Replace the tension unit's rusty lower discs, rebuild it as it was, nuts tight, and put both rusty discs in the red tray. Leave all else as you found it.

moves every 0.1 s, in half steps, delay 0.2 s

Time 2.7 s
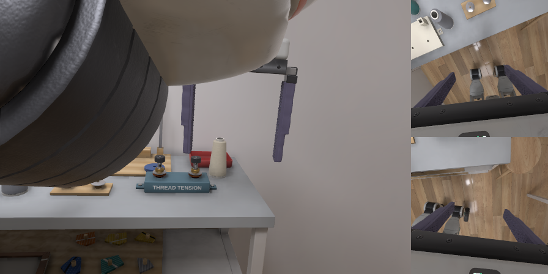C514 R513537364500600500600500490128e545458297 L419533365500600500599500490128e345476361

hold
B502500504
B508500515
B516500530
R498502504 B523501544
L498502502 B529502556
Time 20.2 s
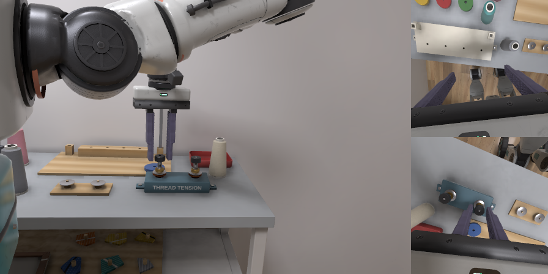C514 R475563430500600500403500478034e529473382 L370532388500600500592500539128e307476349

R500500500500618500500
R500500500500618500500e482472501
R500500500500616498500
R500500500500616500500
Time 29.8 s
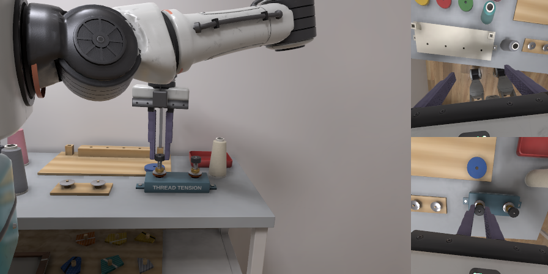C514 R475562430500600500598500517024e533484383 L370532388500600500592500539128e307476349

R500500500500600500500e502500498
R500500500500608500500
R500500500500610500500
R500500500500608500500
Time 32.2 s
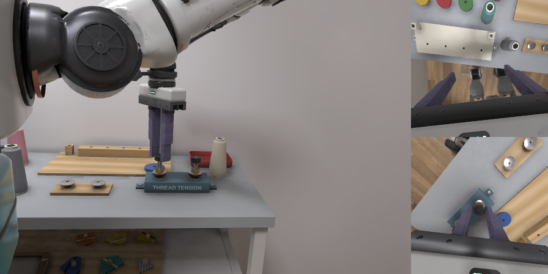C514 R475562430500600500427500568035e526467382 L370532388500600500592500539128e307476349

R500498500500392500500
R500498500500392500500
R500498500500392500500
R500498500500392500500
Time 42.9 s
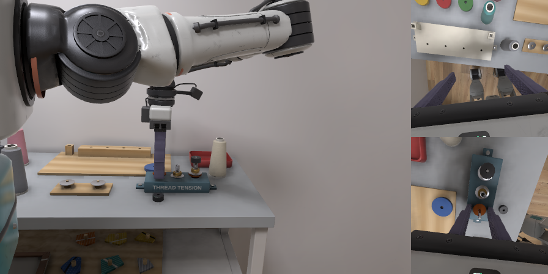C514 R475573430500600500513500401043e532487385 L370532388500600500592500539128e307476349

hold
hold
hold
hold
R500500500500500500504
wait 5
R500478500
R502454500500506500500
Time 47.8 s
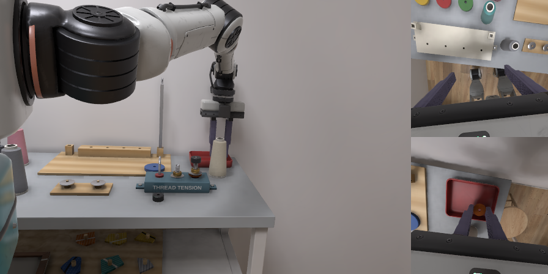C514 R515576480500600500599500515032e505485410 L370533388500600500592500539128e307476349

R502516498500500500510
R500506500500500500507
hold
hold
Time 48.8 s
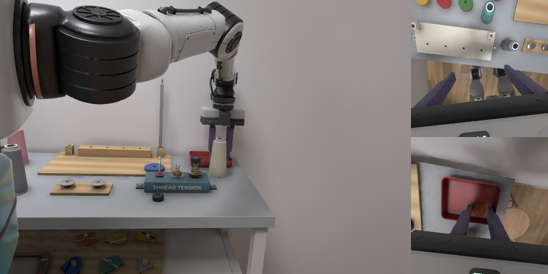C514 R515580480500600500599500515039e505487410 L370532388500600500592500539128e307476349

R498428498500484500500
R496410494498468500500
R477400481498448500500
R455404463500434500500
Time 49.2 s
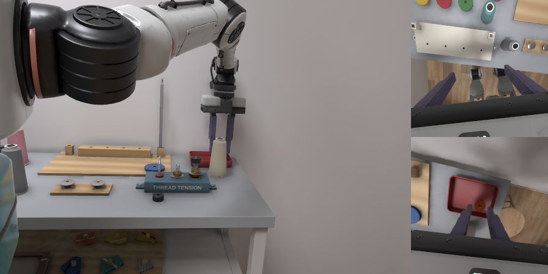C514 R514566480500600500596500528043e506479407 L370532388500600500592500539128e307476349

R430424442500430500500
R411448428498428500500e530444440
R403474420498426500500e529462448
R401492420498428500500e521474459
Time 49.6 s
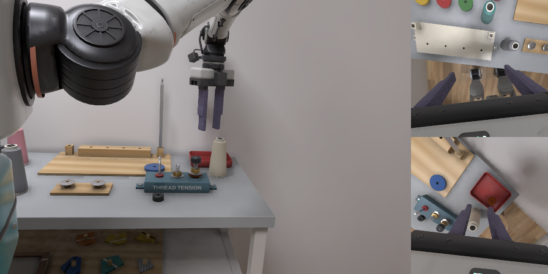C514 R500549468500600500569500573043e512465395 L370532388500600500592500539128e307476349

R401500420498428500500
R399502420498428502500
R399502420498428502500
R401506420498428502500
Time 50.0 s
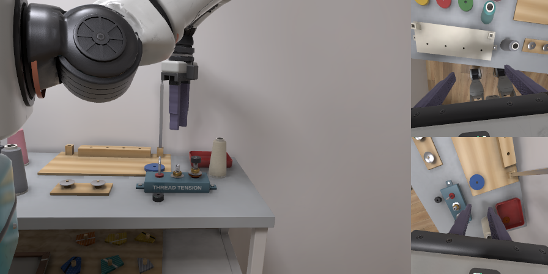C514 R481548452501600500526499596043e515460389 L370532388500600500592500539128e307476349

R401530420498428502500e487498511
R401556420498428500500e474504530
R401582422498430500500
R405594426498434502500e452522559
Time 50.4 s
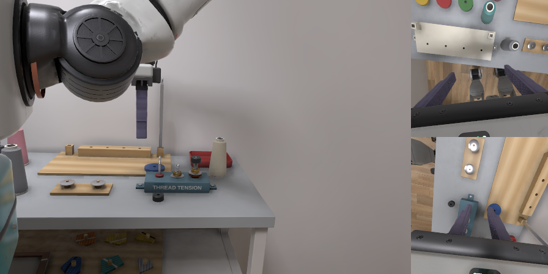C514 R457554432501600501465500594043e511457390 L370532388500600500592500539128e307476349

R426580443498450504500e464538556
R451556463498470504500e481542543
R475530482498486504500e494530524
R491510493498496502500e503514508
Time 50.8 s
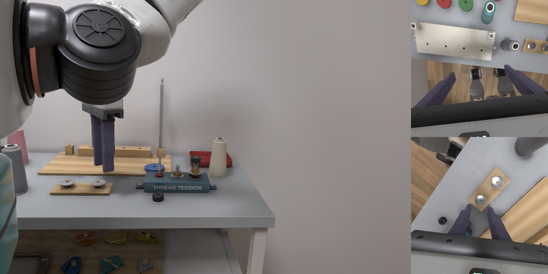C514 R441570420501600501432500573043e501463401 L370532388500600500592500539128e307475349

Re504504500
hold
R500504502
R502514502
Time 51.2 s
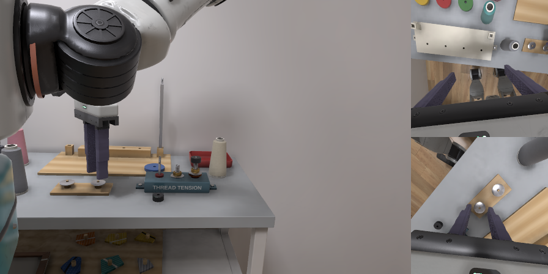C514 R440571419500600500430500572043e502464402 L370533388500600500592500539128e307476349

R502524502
R500524502
R500520500
R500512498
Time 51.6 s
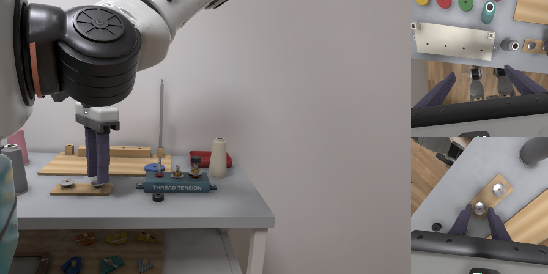C514 R440575419500600500431500572043e501465403 L370532388500600500592500539128e307476349

hold
hold
R500500500500500500482
hold
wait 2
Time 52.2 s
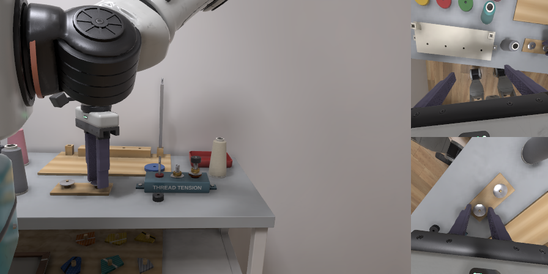C514 R440577419500600500431500572043e500466404 L370532388500600500592500539128e307476349

hold
hold
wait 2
R502478502500498500504
R504452502500492500500
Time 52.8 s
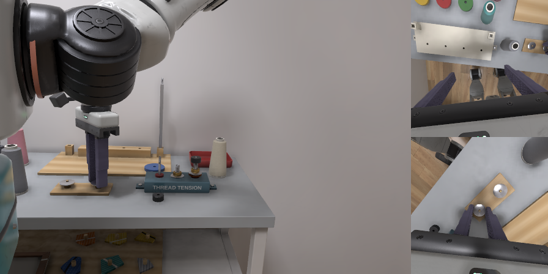C514 R440577419500600500431500572032e500466404 L370532388500600500592500539128e307476349

R516426505500468500500
R531416508500440500500
R541438511500416500500e564520468
R549470515500400498500e559538478
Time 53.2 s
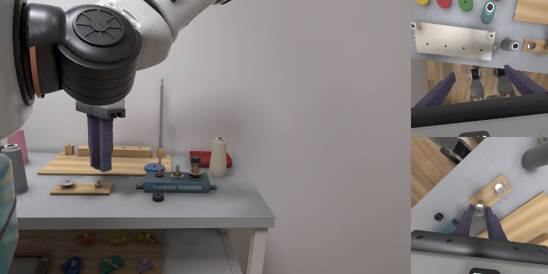C514 R443565420500600500419500559032e505464400 L370532388500600500592500539128e307476349

R553490517500392498500
R553498517500390500500
R551500515500390500500
R551502515500390498500
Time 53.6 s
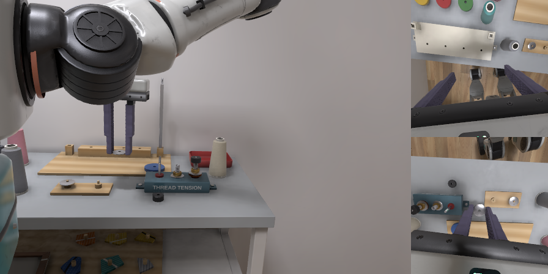C514 R454558423500600500401500486032e518471393 L370533388500600500592500539128e307476349

R551500517500390498500e537546480
R553500515500390500500
R553502515500392500500
R549502515500400498500
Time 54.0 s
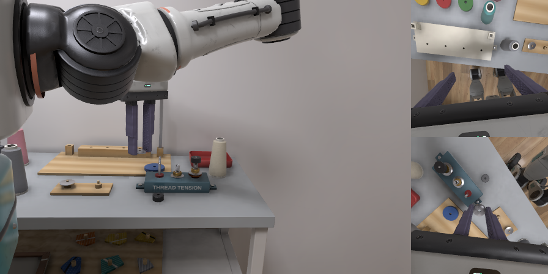C514 R467558427499600500453500412032e530484387 L370533388500600500592500539128e307476349

R537504510500422498500
R524508506500450500500
R512506503500476500500
R502502502502492498500
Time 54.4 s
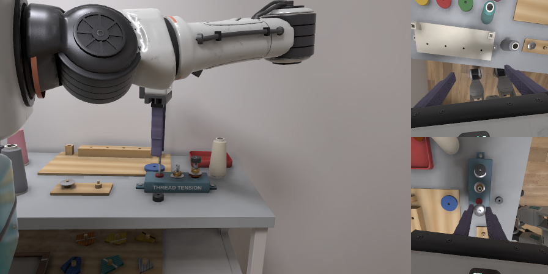C514 R474559429500600500506500400032e534490384 L370532388500600500592500539128e307476349

hold
R500500500500500500500
hold
hold
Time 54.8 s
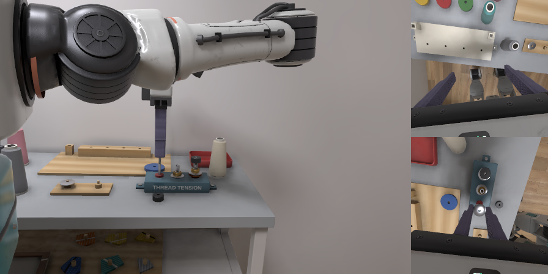C514 R475560430500600500513500401032e534491383 L370532388500600500592500539128e307476349

R498506500
R498514498
R500522498
R500526500
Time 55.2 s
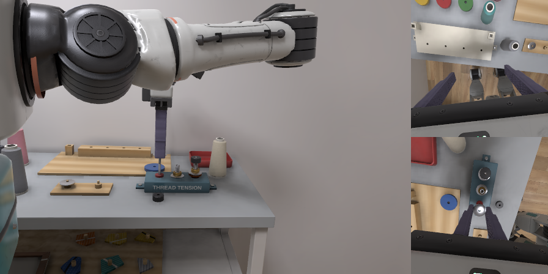C514 R475561430500600500513500401032e534491383 L370532388500600500592500539128e307476349

R500522500
R500516500
R500510500
hold
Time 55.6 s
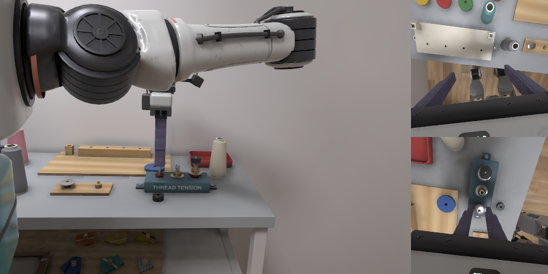C514 R475565430500600500513500401032e534492383 L370532388500600500592500539128e307476349

hold
R500500500
R500496502
R500500502
R500506500
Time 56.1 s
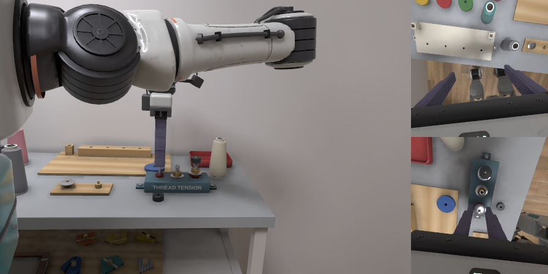C514 R475565430500600500513500401032e534492383 L370533388500600500592500539128e307476349

R500508500
hold
hold
hold
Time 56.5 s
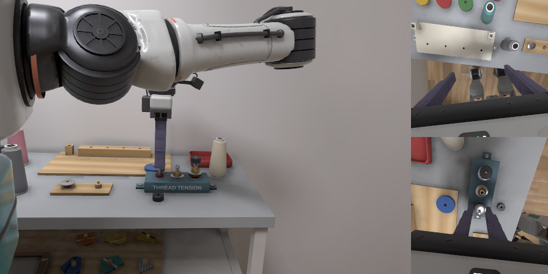C514 R475566430500600500513500401032e534492384 L370532388500600500592500539128e307476349

R500508500
R500518500
R500524500
R500524500
R500518500
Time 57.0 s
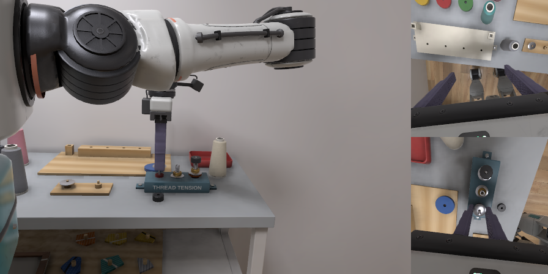C514 R475568430500600500513500401032e534492384 L370532388500600500592500539128e307476349

R500512500500500500511
hold
R500502500
hold
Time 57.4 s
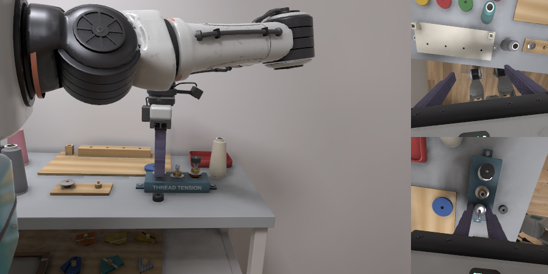C514 R475573430500600500513500401032e534492384 L370532388500600500592500539128e307476349

hold
hold
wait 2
R514500501
R528502504
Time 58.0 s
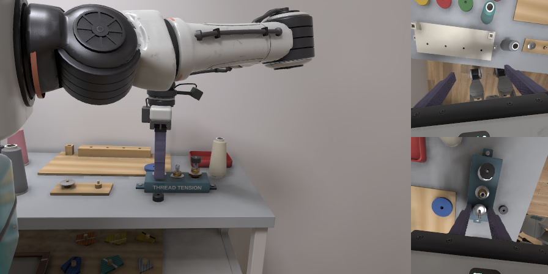C514 R475573430500600500513500401043e534492384 L370532388500600500592500539128e307476349

R540502505
R547502507
R536504504
R522506503
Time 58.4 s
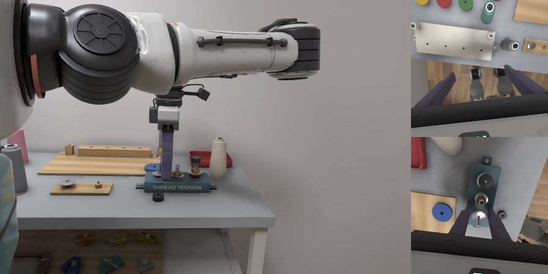C514 R482573431500600500513500401043e538501379 L370532388500600500592500539128e307476349

R510504501
hold
hold
R500500500500500500482
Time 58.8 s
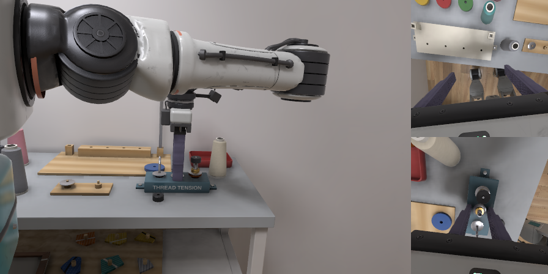C514 R486574431500600500513500401043e539505377 L370532388500600500592500539128e307476349

hold
hold
hold
hold
hold
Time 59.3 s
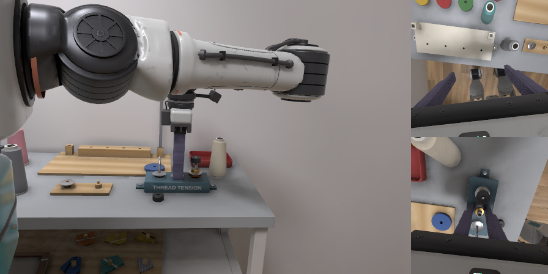C514 R486574431500600500513500401032e539505377 L370532388500600500592500539128e307476349

hold
R500500500500500500504
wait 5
R500488500
R500476500
R498458500
R498444500
R500442498
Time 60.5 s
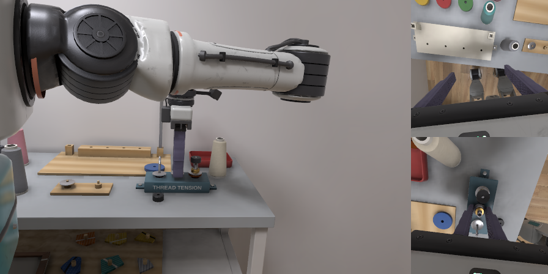C514 R486571431500600500513500401032e539505377 L370532388500600500592500539128e307476349

R500448500
R492464499
R482482497
R466494496
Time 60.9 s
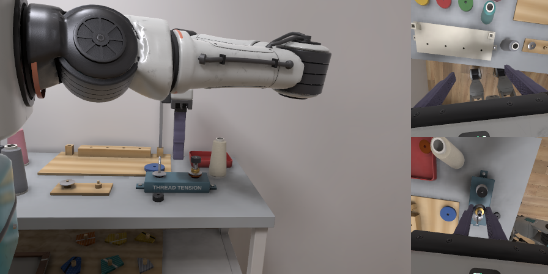C514 R486558431500600500513500401032e538501378 L370532388500600500592500539128e307476349

R453502493e483460523
R458512495e485472521
R472518496e489478513
R486510499e494492506
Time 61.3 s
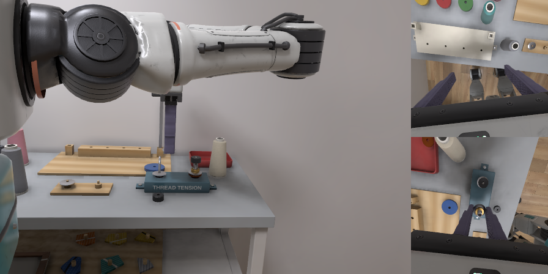C514 R479557430500600500513500401032e536494381 L370532388500600500592500539128e307475349

Re498500502
R500500500
R500500500
hold
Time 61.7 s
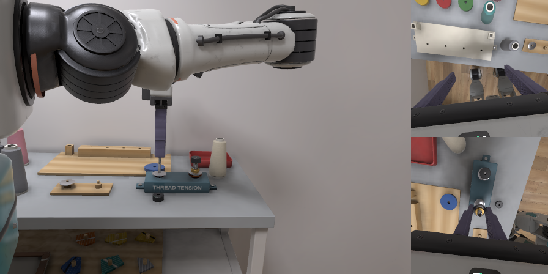C514 R475560430500600500513500401032e534491383 L370532388500600500592500539128e307475349

R500508500
R500514500
R502520500
R502524500
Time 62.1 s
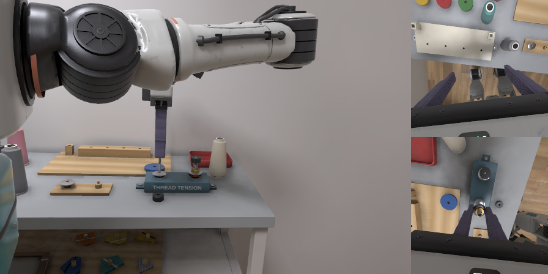C514 R475561430500600500513500401032e534492383 L370532388500600500592500539128e307475349

R500522500
R500518500
R500510500
hold
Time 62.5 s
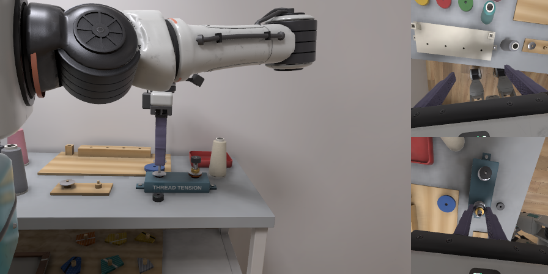C514 R475566430500600500513500401032e534492383 L370532388500600500592500539128e307475349

hold
R500512500
R500524500
R500524500
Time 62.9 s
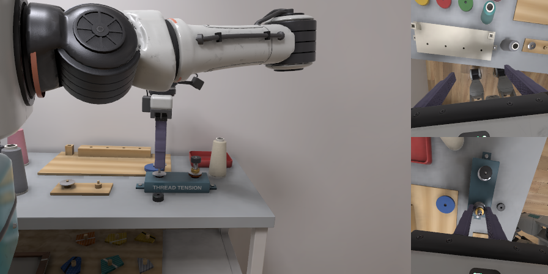C514 R475566430500600500513500401032e534493383 L370532388500600500592500539128e307475349

R500518500500500500511
R500510500
hold
hold
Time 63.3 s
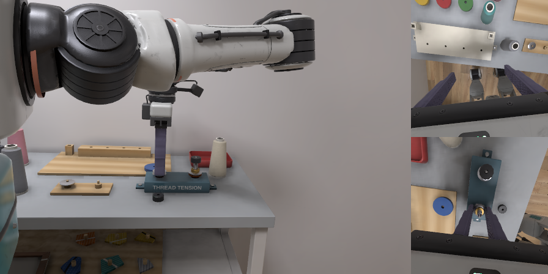C514 R475572430500600500513500401032e534493384 L370532388500600500592500539128e307475349

hold
hold
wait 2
R500480500500498500500
R500458500500494500500
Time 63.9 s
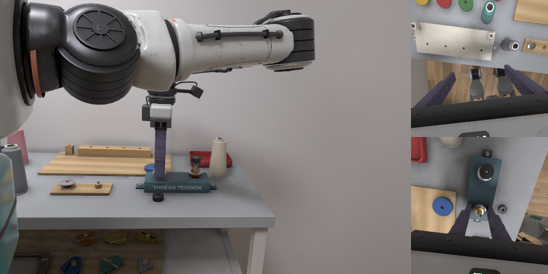C514 R475572430500600500513500401043e534493384 L370532388500600500592500539128e307475349

R500442500500476500500
R500440498500454500496
R501460488500428500500
R504486472498408500500
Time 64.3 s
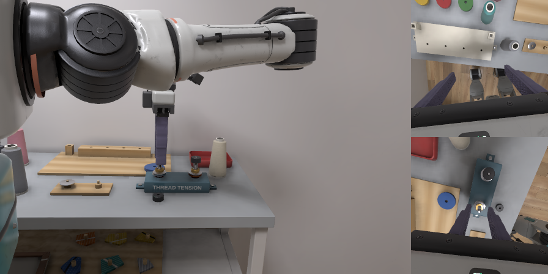C514 R475560430500600500532501405043e535492383 L370532388500600500592500539128e307475349

R506498441498400500500
R509502419500398498500
R508508431500398500500
R505520458500400500500e510550473
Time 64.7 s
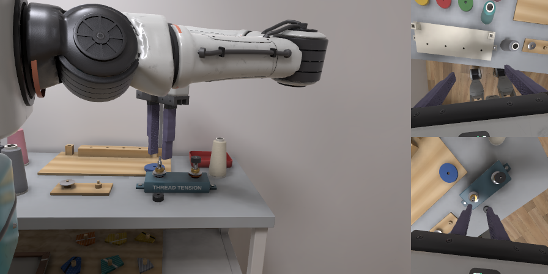C514 R476558420499600500582500443039e537498379 L370533388500600500592500539128e307475349

R503548480500418498500e505528482
R501574492498440498500
R500570500498468500500
R500552500500488500500
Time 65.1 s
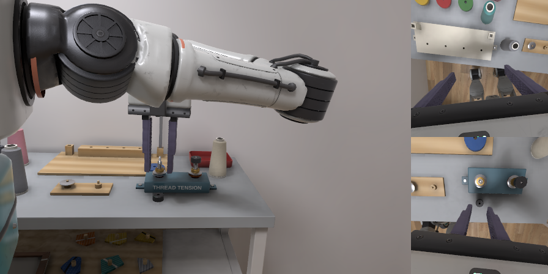C514 R477568412500600500599500511039e540513372 L370532388500600500592500539128e307475349

R500528500
hold
hold
hold
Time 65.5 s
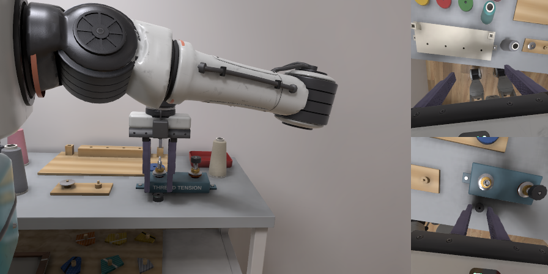C514 R477576412500600500599500516039e540514371 L370532388500600500592500539128e307475349

R500510500
R500520500
R500524500
R500522500
R500512500
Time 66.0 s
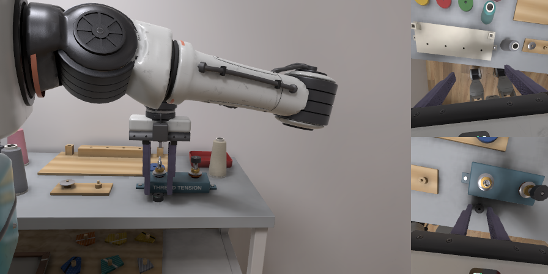C514 R477578412500600500599500516039e540515371 L370532388500600500592500539128e307475349

hold
hold
R500500500500500500474
hold
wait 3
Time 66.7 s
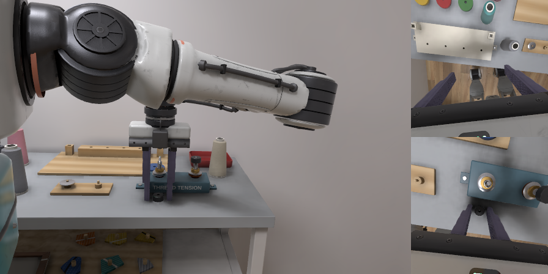C514 R477581412500600500599500516039e540515371 L370532388500600500592500539128e307475349

hold
hold
hold
R500480500
R500456500
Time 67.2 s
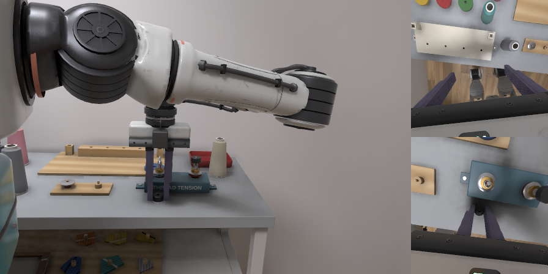C514 R477581412500600500599500516025e540515371 L370532388500600500592500539128e307475349

R500430500500494500500
R500412500500488500500
R499414508498480500500
R497430520498476498500
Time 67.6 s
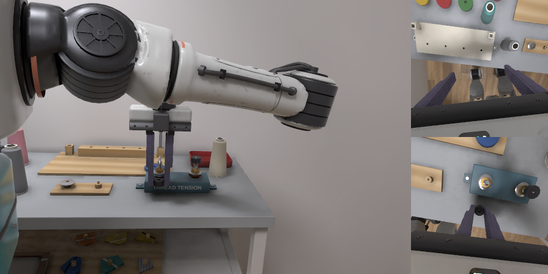C514 R477566412500600501598500521025e540514372 L370532388500600500592500539128e307475349

R493458551500474498500
R491486577500476500500
R493508573500482502500
R494520555502488502500e481462523
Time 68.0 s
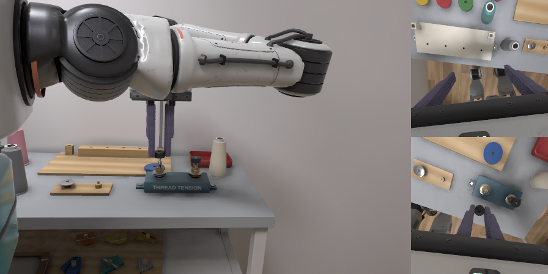C514 R476556422501600499592500539025e537496380 L370532388500600500592500539128e307475349

R496516528e489490515
hold
hold
hold
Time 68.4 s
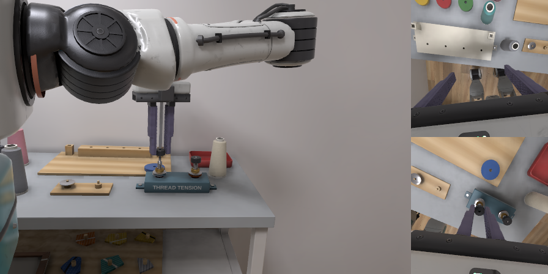C514 R475559430500600500590500543025e534491383 L370532388500600500592500538128e307475349

hold
hold
R500508500
R500514500
R500518500
